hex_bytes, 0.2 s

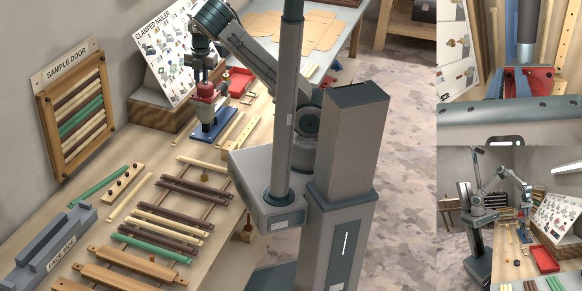R -66 988 1718, -1 100 0, 94 1 -33, 17. Base. Camera 1179, 0 59 81, 100 1 0

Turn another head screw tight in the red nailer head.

7F97E87FB7EA8013CECCD800800800
